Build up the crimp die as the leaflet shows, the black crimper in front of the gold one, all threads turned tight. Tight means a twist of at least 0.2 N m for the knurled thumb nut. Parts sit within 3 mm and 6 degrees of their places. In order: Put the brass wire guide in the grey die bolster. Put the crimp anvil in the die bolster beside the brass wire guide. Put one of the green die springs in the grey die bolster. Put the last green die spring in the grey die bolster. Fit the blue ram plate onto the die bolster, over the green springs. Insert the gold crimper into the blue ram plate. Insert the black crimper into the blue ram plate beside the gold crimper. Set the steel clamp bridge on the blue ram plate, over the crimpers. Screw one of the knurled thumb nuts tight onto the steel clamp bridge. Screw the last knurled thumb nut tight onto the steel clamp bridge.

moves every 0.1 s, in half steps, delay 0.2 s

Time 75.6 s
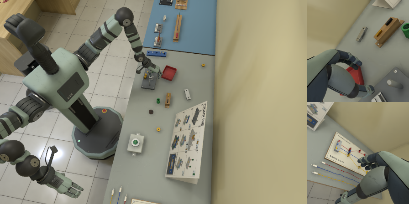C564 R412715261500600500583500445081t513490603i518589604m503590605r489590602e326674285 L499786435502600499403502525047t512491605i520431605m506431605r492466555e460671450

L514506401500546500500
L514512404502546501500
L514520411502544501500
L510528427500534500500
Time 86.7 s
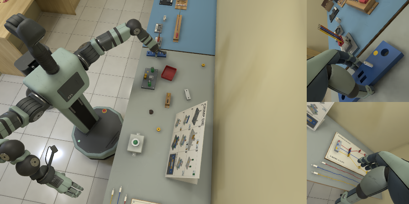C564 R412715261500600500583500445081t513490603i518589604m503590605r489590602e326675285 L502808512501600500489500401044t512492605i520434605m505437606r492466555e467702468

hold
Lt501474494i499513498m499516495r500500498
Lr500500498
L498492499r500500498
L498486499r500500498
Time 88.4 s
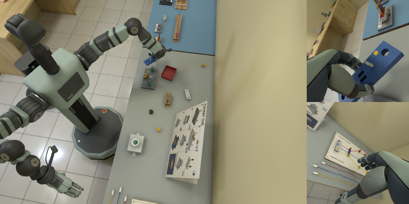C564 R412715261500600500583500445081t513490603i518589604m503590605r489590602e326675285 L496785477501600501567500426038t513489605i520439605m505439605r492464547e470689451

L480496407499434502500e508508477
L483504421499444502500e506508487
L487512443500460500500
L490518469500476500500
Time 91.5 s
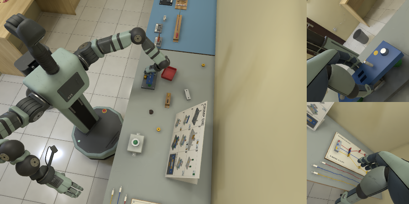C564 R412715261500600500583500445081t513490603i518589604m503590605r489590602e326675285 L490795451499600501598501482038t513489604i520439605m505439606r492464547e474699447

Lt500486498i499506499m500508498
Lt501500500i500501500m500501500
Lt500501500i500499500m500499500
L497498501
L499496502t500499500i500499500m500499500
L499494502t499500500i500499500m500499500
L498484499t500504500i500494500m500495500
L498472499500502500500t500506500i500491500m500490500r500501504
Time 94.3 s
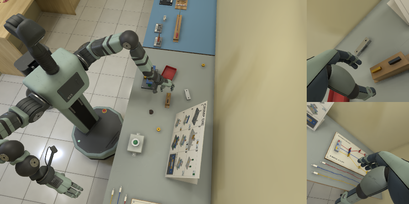C564 R412715261500600500583500445081t513490603i518589604m503590605r489590602e326675285 L520791413501600500400501497055t513495604i520427605m506427605r492466555e467680424

L503510495500516500500
hold
hold
hold
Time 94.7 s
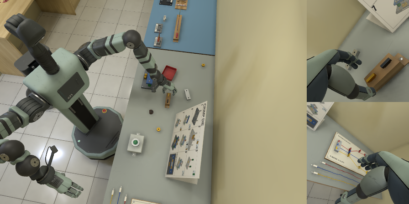C564 R412715261500600500583500445081t513490603i518589604m503590605r489590602e326675285 L523794410501600500402501517055t513495604i520427605m506427605r492466555e469682425

L499502502t500496500i500503500m500503500
L499508502t500493500i500507500m500507500
L499510502t500490500i500510500m500510500
L501510503t500489500i500511500m500511500
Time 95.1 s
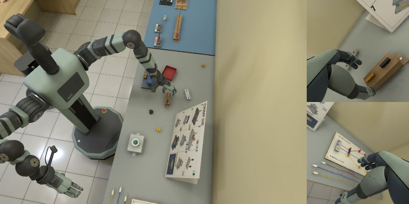C564 R412715261500600500583500445081t513490603i518589604m503590605r489590602e326675285 L522794411501600500402501517049t513492605i520430606m506430605r492466555e469683425

L501508503t500489500i500511500m500511500
L499508502t500490500i500506500m500510500
L499506502t500497500i500506500m500505500
L499506502500498500500t500496500m500503500
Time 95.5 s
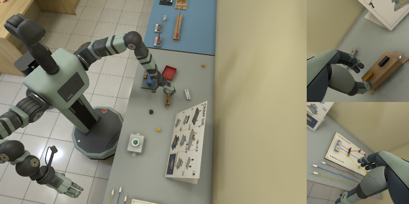C564 R412715261500600500583500445081t513490603i518589604m503590605r489590602e326675285 L523796411501600500402501517024t513479605i520443606m506443605r492466555e470685425

L499506502t500498499
L499508502t501489497i499505498m499505498r500500498
L499506502t500498500i500501500m500501500r499500500
L499504502t500496499i499503499m500502499r500500499
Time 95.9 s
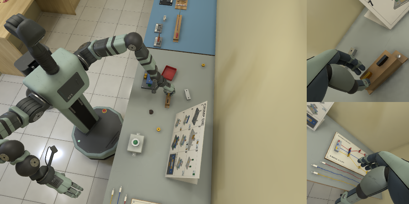C564 R412715261500600500583500445081t513490603i518589604m503590605r489590602e326675285 L523798411501600500401501517014t513474604i520447605m505447605r492466555e471686425

L499504502t499504501i500498501m500498501r500500501
L497504501t499502501
L497504501
hold
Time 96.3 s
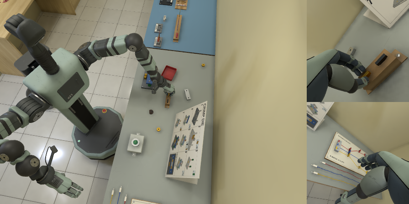C564 R412715261500600500583500445081t513490603i518589604m503590605r489590602e326675285 L523799411501600500401501516014t513474604i520447605m505447605r492466555e471687425

L499502502
hold
hold
hold
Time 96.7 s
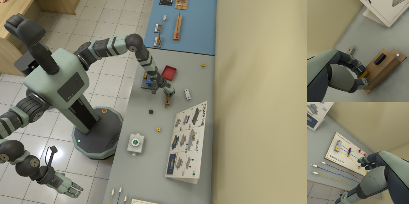C564 R412715261500600500583500445081t513490603i518589604m503590605r489590602e326675285 L523800411501600500401501516015t512474605i520447606m505447605r492466555e471688425

Lt500496500i500504500m500503500
Lt500494500i500506500m500505500
Li500506500
Lt500495500i500506500m500505500
Lt500495500i500506500m500505500
Lt500499500i500503500m500505500
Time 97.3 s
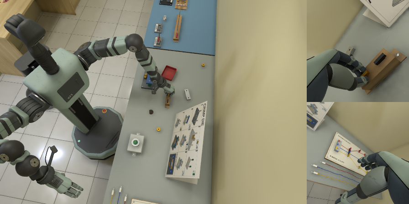C564 R412715261500600500583500445081t513490603i518589604m503590605r489590602e326675285 L523800411501600500401501516005t512469605i520452606m505451605r492466555e471688425

Lt501495498i499503498m500501499
Lt501490496i499505497m500502497r500500498
Lt502485494i499505497m500504497
Lt502486495i499505497r500500497
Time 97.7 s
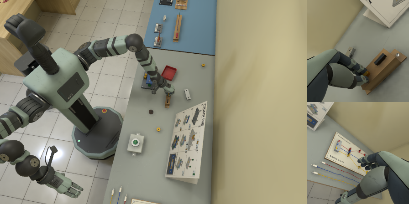C564 R412715261500600500583500445081t513490603i518589604m503590605r489590602e326675285 L523800411501600500401501516003t512469605i520455606m505453606r492466555e471688425

Li499505497
Lt502488496i498505497r500500498
Li498505497r500500498
hold
Li499505497r500500498
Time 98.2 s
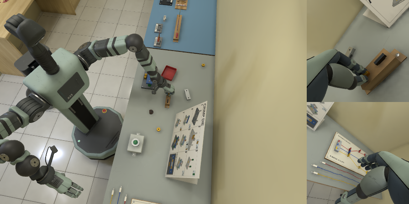C564 R412715261500600500583500445081t513490603i518589604m503590605r489590602e326675285 L523800411501600500401501516002t512468605i519455606m506453605r492466551e471688425

L498494503
L498486503i499505497r500499498
L496470502
L497452501
L497440501i499505497r500499498
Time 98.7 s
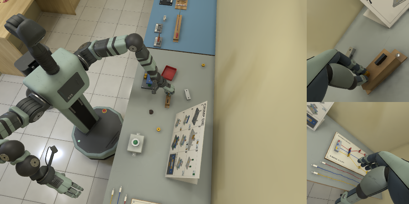C564 R412715261500600500583500445081t513490603i518589604m503590605r489590602e326675285 L523798411501600500401501516002t512468605i520455606m506453605r492466549e470685425

L499436502
L499444502
L501458503
L499474502
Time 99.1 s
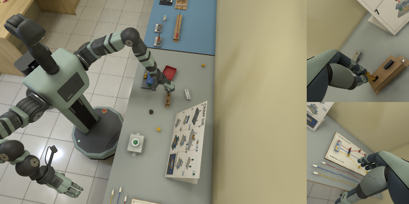C564 R412715261500600500583500445081t513490603i518589604m503590605r489590602e326675285 L523786411501600500401501516002t512469605i519456606m506453605r492464547e465676427

L500488500
hold
hold
hold
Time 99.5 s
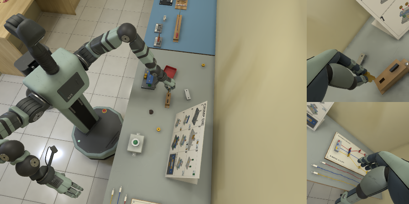C564 R412715261500600500583500445081t513490603i518589604m503590605r489590602e326675285 L523782411501600500401501516002t512469605i519456606m506453605r492464547e464674427

hold
L486498517498500499500
L472496534
L456494558497498498500
L444492573497498498500
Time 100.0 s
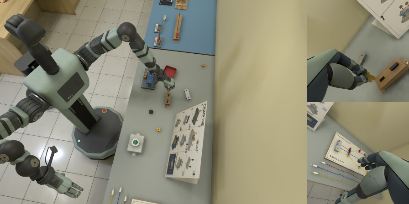C564 R412715261500600500583500445081t513490603i518589604m503590605r489590602e326675285 L520782414501600500401501516002t512469605i519456606m506453605r492464547e463672430

L436492585497498498500
L433492590497496498500
L429496592495496497500
L431498588495498497500
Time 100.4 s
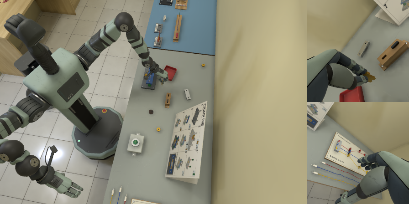C564 R412715261500600500583500445081t513490603i518589604m503590605r489590602e326675285 L508780431503600497401504514002t512469605i519456606m506453605r492464547e459668444

L439502577497498498500e478502562
L450504563499498497500e493506529
L465508544499498497500e504510512
L477510528e507514507
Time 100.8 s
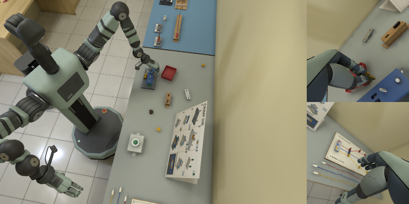C564 R412715262500600500583500445081t513490603i518589604m503590605r489590602e326674285 L495781447506600495401506512002t512469605i519456606m506453605r492464547e454668458

L488506514
hold
hold
Lt504487495i500504497r500499500
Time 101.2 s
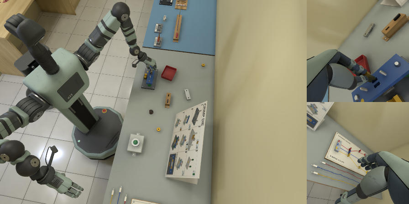C564 R412715261500600500583500445081t513490603i518589604m503590605r489590602e326675285 L493782451506600495401507512002t512469605i519456606m506453605r492464547e455669459

hold
hold
hold
L501498503
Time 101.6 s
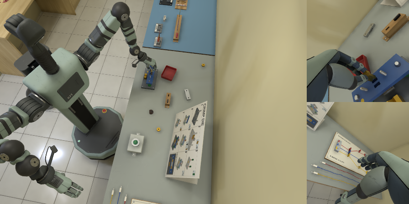C564 R412715261500600500583500445081t513490603i518589604m503590605r489590602e326675285 L493782451506600495401507512002t513467604i521454606m506453605r492464547e455669459

hold
Lt501489497i497507498
hold
hold
